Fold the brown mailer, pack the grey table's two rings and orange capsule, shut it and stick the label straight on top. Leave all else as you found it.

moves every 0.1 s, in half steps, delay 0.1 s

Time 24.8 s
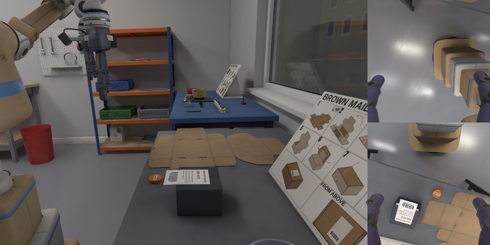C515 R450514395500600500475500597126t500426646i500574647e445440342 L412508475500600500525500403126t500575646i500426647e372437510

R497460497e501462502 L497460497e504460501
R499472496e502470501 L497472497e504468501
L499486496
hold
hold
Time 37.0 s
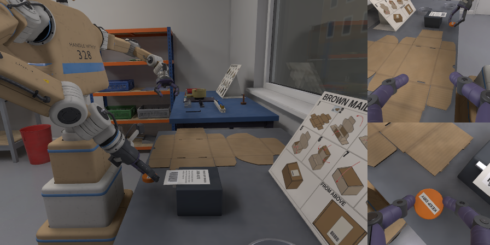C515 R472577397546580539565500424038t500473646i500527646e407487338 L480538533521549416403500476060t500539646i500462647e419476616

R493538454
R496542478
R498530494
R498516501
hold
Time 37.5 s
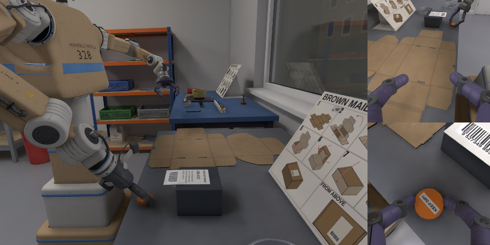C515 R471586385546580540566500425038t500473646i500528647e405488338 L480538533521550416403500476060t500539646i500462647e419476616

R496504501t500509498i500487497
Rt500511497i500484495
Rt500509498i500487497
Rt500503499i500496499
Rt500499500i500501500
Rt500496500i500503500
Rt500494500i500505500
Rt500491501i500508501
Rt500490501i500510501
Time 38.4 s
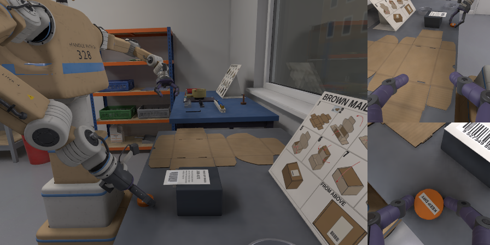C515 R471586385546579540566500424043t500470645i500530646e405489339 L480538533521550416403500476060t500539646i500462647e419476616

Rt500490501i500510501
Ri500509501
Rt500494501
Ri500506501
Rt500501500i500498500
Rt500507499i500490499
Rt500514498i500481497
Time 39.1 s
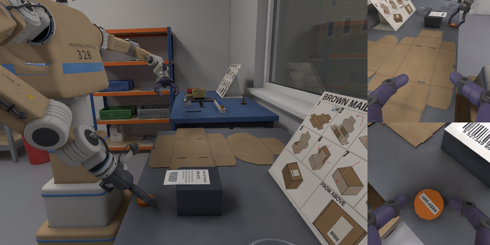C515 R471586385546579540566500424060t500460646i500537646e405489339 L480538533521550416403500476060t500539646i500462647e419476616

Rt500518496i500475494
Rt500511498i500487497
R498498499t500508499i500494499
R498480499t500500501i500504502
R500458500i500504502
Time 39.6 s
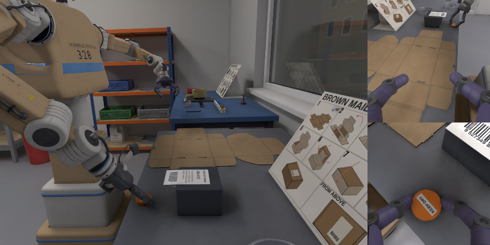C515 R471586385546580540566500424038t500470645i500524645e405489339 L480538533521550416403500476060t500539646i500462647e419476616

R500444500
R498446501t500497500i500505500
R496468501t500496500i500506500
R498488501t500495500i500507500
hold
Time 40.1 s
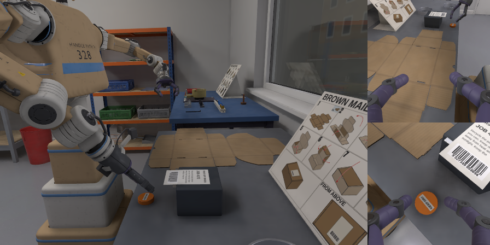C515 R471575385546580539565500424048t500467646i500531647e402482336 L480538533521550416403500476060t500539646i500462647e419476616

hold
R502480541506500498500t500504500i500496500 L528526496504492505500t500506500i500494500
R503462582512500497500t500507499i500489498 L557556489506486513500t500517500i500482500
R506456598513500496500t500504500i500496500 L571568487506482515500t500519500i500481500
R512458597513500496500t500508499i500489498 L575568486508482514500t500513499
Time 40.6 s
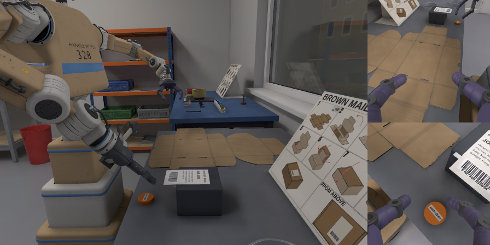C515 R471571393547578542565502424047t500468645i500531646e403483337 L486544532523552418404496471073t500545647i500456647e425478613

R538474587514500498500t500500501i500502501e549534519 L575568486508480514500
R572494575516500497500e569546530 L575568486508480514500
R589504570516502499500 L575566486508480514500
R593504569516502499500 L579566485508482514500
R590510559514506498500t500499500 L578566488508482514500
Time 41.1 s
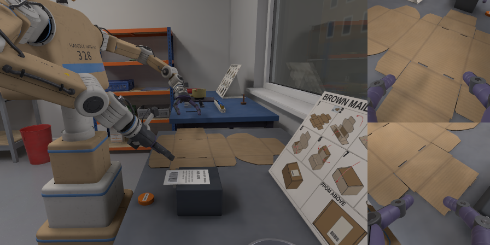C515 R486567416548570552565511425043t500470646i500529646e417493343 L507563528527561426412485455099t500558646i500443647e442488599

R594516551515510495500 L573562487510482512500e549550404
R596524543515514495500 L541538492506486507500
R599528538515518494500e547558574 L510512497
R601530537515520494500e537568589
R593528533513518496500e531566597 L498496501
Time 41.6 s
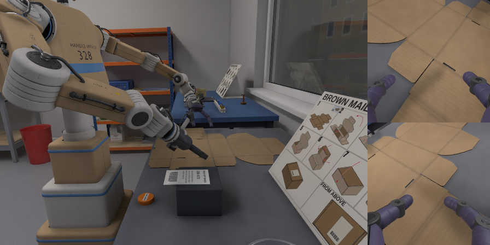C515 R513573430555561557558521422044t500469646i500530647e432506359 L521576526530567432419480445099t500558646i500443647e451497583

R556518519510512497500e520540567
R518508505e506516527
hold
hold
hold
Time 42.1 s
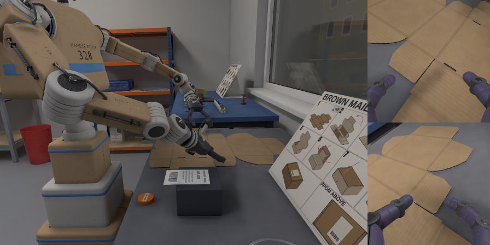C515 R526577434561556557552526419044t500469646i500530647e436515372 L521576526530567432419480444099t500558646i500443647e451497583

hold
R498498499
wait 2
R496512499 L491512496
R492528502e496520522 L486526494
R489534505e495524526 L485532492
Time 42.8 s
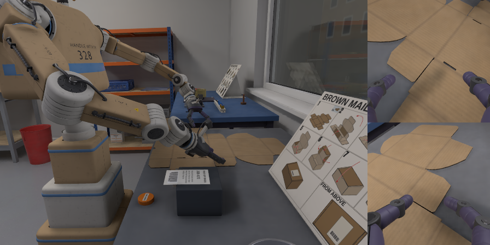C515 R526579434561556556552526418044t500469646i500530647e436515373 L521578525530567432419480444099t500558646i500443647e451498582

R488530508 L485530492
R484518511 L482518489
R477504515 L475504485
R464498513498498501500 L464498485e481510520
R450498508498494501500 L451496489500498500500
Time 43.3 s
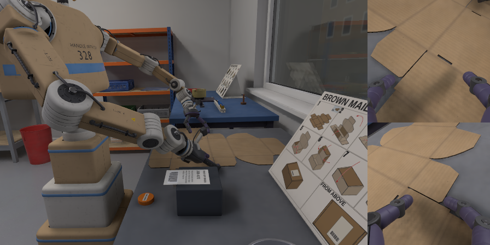C515 R521585437561556556552526419044t500469646i500530647e433520376 L516583522530567432419481444100t500558646i500442647e449502582

R430498504501490502500 L431496493499496502500
R414498498499488502500 L415496494499496502500
R405498495499484502500 L407498494498496501500
R405498490499482502500 L408498492496494501500
R415498487499482502500e471478458 L421496488497494503500
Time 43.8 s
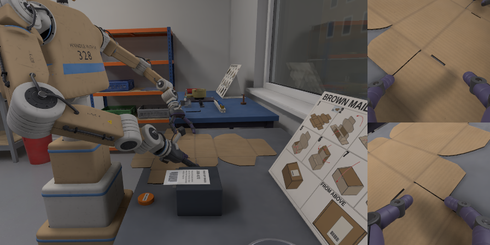C515 R501584437554558561560525424045t500469646i500531647e422520366 L496583521533567433422480441100t500558646i500441647e437504595

R427500484497480503500e481474464 L433496484497494503500
R446502480497480505500 L451498483496494501500
R460500478497482505500 L465498481496494501500
R475500478499484502500i500501500 L480498481498496501500
R486500481499488502500 L489498483498496501500
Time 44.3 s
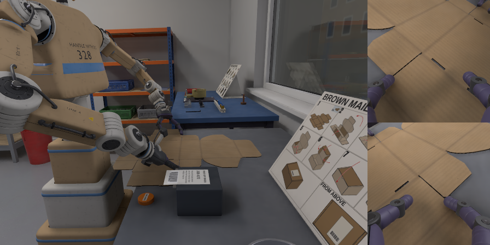C515 R486584433543561567571524434044t500469646i500530646e416515357 L482583516536566434426477437100t500558646i500441647e428506600

R492500488499492502500
R496496495 L498494499i500501500
R499480496500496500500i500502501 L507476504496500501500
R497464497496492495500 L517458509490498503500e510476512
R479470508492482486500 L533460511476492509500
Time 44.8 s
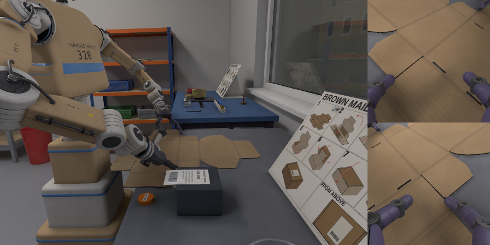C515 R485582431538561569575523438045t500469646i500531647e417512355 L483580515537564433427475437100t500558646i500442647e428506601

R458490521489470476500i500499500 L544474516463488515500
R450498529488462472500 L544490516460488514500
R449494534485460471500 L540500515464490513500e496532478
R455488538485462471500 L521502508479494506500
R456486542487462470500 L506500505
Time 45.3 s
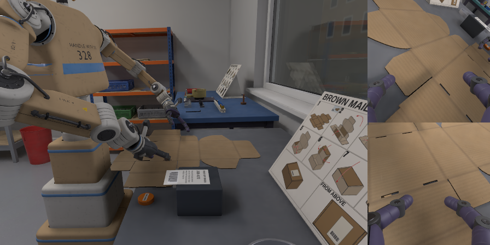C515 R474579437531562572593497462045t500469646i500531647e416510352 L494576519537546419437448442100t500558646i500442647e428508599

R457484546487462470500
R458482550486462473500
R465486565485466477500
R471494579486472479500e539524541
R479500592488476481500e544532556
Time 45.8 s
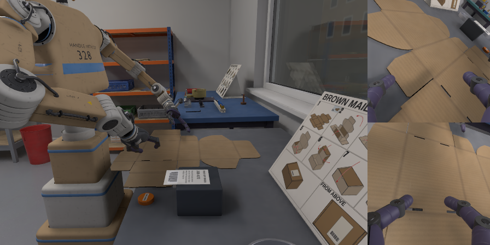C515 R463576452522565573596471497045t500469646i500531647e419512355 L494576519537545419437448442100t500558646i500442647e428509599

R482504595489480484500e543536567
R483506597489480484500e543536577
R483506592489482484500
R490502557493488492500
R495500518
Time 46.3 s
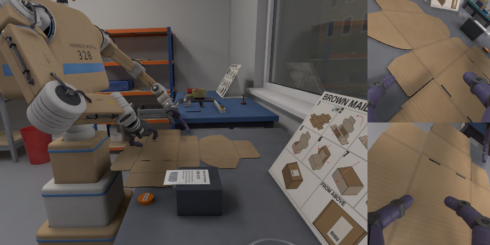C515 R459578477519569570589458517045t500469646i500531647e430521373 L494576519537545419437448442100t500558646i500442647e428509599

R496498499500500500500
hold
hold
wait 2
R499498498 L499498496
hold
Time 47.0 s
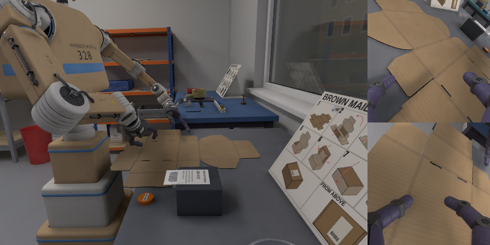C515 R459578478519569570589458518045t500469646i500531647e430521375 L494576519537545419437448442100t500558646i500442647e428509599

L499498498
hold
hold
R498512507500502500500 L505496503505502503500
R500526515500504500500 L510496505510504505500
R499526511
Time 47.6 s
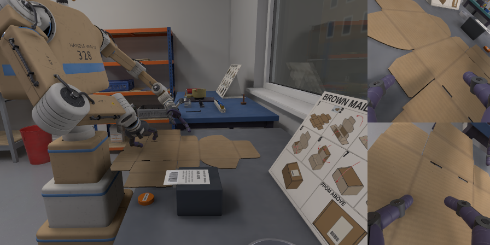C515 R459580479519569570589458517045t500469646i500531647e430522375 L495576519536548420437449441100t500558646i500442647e429508598

R497518503
R493518498
R495518497
R496512499
Rt500496501 L497498497
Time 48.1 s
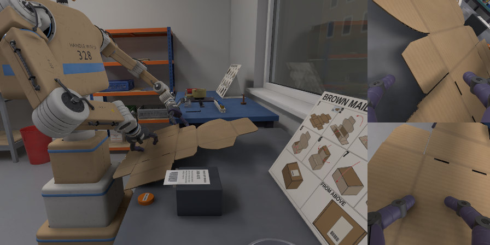C515 R459586480520569570589458516042t500472645i500531647e428525378 L496576520535550420438449441100t500558646i500442647e430507598

R498500499 L495498483498508494500e500516487
Rt500495501 L492500465495516489500e503526476
L490500459494518487500e510524470
R499496498t500495501 L491500461494518487500e514518471
R499486498t500495501 L493498475
